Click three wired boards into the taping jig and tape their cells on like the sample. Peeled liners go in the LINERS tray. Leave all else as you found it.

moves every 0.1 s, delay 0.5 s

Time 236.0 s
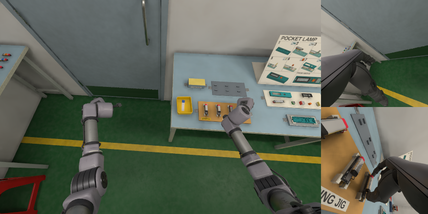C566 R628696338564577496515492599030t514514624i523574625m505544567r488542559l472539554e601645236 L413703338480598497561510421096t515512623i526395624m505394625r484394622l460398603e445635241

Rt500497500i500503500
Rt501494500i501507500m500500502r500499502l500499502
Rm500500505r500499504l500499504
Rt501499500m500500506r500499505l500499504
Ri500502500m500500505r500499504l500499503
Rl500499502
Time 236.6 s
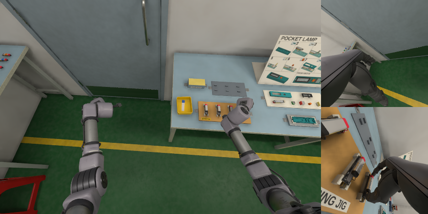C566 R628696338565576496516492598033t514512625i523576626m505544567r488542559l472539554e600645237 L413703338480598497561510421096t515512623i526395624m505394625r484394622l460398603e445635241

Rr500500502
Rm500500501r500500501l500500501
Rt500501500
R500499500
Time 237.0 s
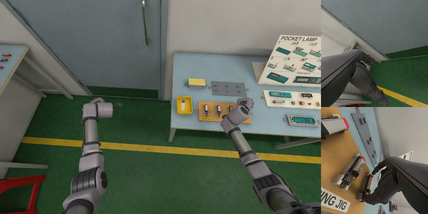C566 R628696338565576496516492598040t514507625i524582626m505544572r489540564l473538557e600645237 L413703338480598497561510421096t515512623i526395624m505394625r484394622l460398603e445635241

R500494500
R501489499500500501500
R502490497500500504500
R502494496500499507500
R502498495500500509500
R502499495501500510500
R502499495501500510500
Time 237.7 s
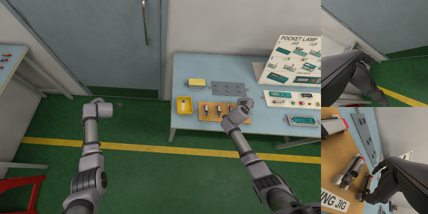C566 R628695338565576496516492598039t515509624i524583626m505543574r489540566l473538559e601645236 L413703338480598497561510421096t515512623i526395624m505394625r484394622l460398603e445635241

R501499495501500509500
R501499495500500509500
R501499495500500510500
R502499495501500510500
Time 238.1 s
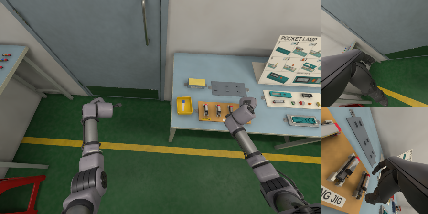C566 R628693337558581496516493598039t515509625i524583626m505544574r489540566l473538559e606643235 L413703338480598497561510421096t515512623i526395624m505394625r484394622l460398603e445635241

R503499495501500510500
R502500494501500509500
R502499495501499509500
R502499495500499509500
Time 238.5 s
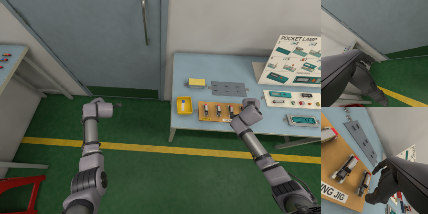C566 R628693334547588497517494598039t515509625i524583626m505544574r489540566l473538559e613639232 L413703338480598497561510421096t515512623i526395624m505394625r484394622l460398603e445635241

R502499495500500510500
R502499495501500510500
R502500495501500509500
R502499495500500509500
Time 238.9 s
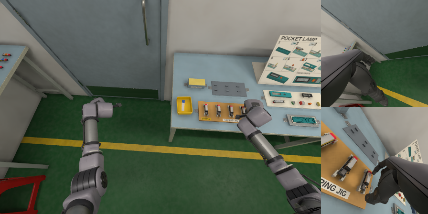C566 R629692332534594498517496598039t515509625i524583626m505544574r489540566l473538559e621633230 L413703338480598497561510421096t515512623i526395624m505394625r484394622l460398603e445635241

R501500496500500509500
R501503497500500506500
R501507498500500503500
R500508499
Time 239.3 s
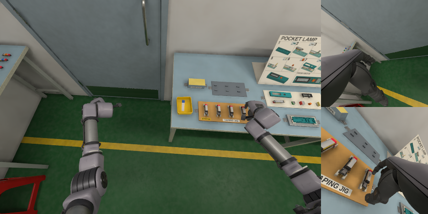C566 R629692330521598499517497598039t515509625i524583626m505544574r489540566l473538559e629625228 L413703338480598497561510421096t515512623i526395624m505394625r484394622l460398603e445635241

R500508499
R500508498
R499508497
Ri500504501
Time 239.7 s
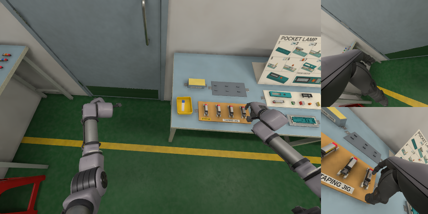C566 R629693329510599499517499598039t515509625i524583626m505544574r489540566l473538559e634619228 L413703338480598497561510421096t515512623i526395624m505394625r484394622l460398603e445635241

Ri500505501
hold
Ri500506501
R499507496i500507501
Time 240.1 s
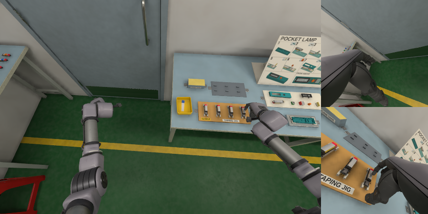C566 R629694329509600501517498599038t515509625i524580625m505543574r489540566l473538559e633620228 L413703338480598497561510421096t515512623i526395624m505394625r484394622l460398603e444635241

R500501496i501508501
R499493497i501509500
R497482499498500500500t500496500i501511499
R494471502t500492500
R486468503t500489500i500506500
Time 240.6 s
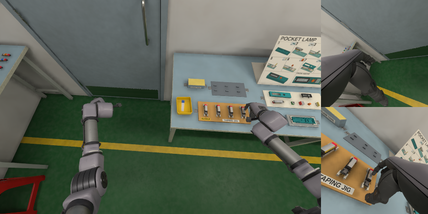C566 R629694329509600501517497598037t515509625i523580626m505544574r489540566l473538559e633621227 L413703338480598497561510421096t515512623i526395624m505394625r484394622l460398603e444635241

R476469503t500489500i500506500
R473474503t501489499i501508500
R477478503t501490498i501509499
R484484503t501492498
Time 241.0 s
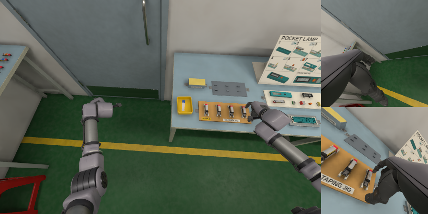C566 R628689329509600500517499598044t515508625i524591626m505544574r489540566l473538559e637616228 L413703338480598497561510421096t515512623i526395624m505394625r484394622l460398603e445635241

R490489502t500495499
R494495501i500501500
hold
hold
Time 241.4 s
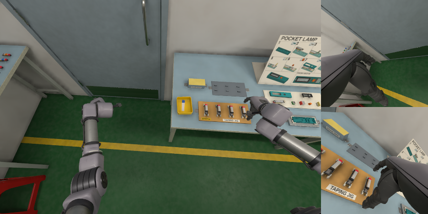C566 R620677330509600499517499598063t515494624i525600625m505544574r489540566l473538559e642606232 L413703338480598497561510421096t515512623i526395624m505394625r484394622l460398603e445635241

hold
hold
hold
hold
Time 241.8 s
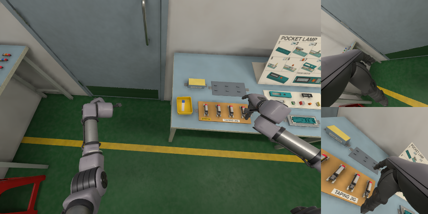C566 R616673330509600499517499598072t515487623i526605625m505544574r489540566l473538559e642605234 L413703338480598497561510421096t515512623i526395624m505394625r484394622l460398603e445635241

hold
hold
hold
hold
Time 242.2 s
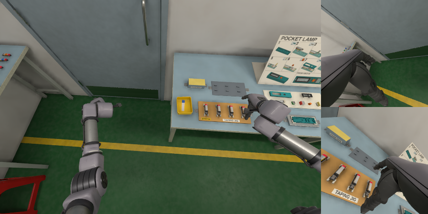C566 R616673330509600499517499599072t515487623i526605625m505544574r489540566l473538559e642605234 L413703338480598497561510421096t515512623i526395624m505394625r484394622l460398603e445635241

hold
hold
hold
hold
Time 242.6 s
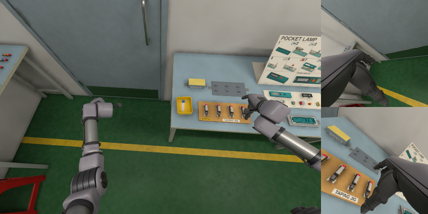C566 R616673330509600499517499599072t515487623i526605625m505544574r489540566l473538559e642605234 L413703338480598497561510421096t515512623i526395624m505394625r484394622l460398603e445635241

done
